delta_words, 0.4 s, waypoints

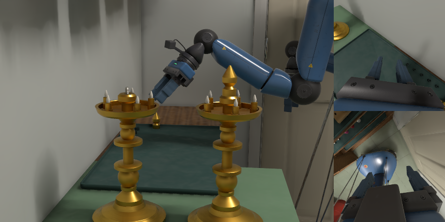R 495 388 1793, 0 100 0, 49 0 87, 94. L -27 261 1346, -65 70 -28, -39 0 92, 39. Base. Camera 1230, 0 22 98, 100 0 0

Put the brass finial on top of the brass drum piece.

R right 0 L left 4 down 45 away 148 cw 15 B500500500
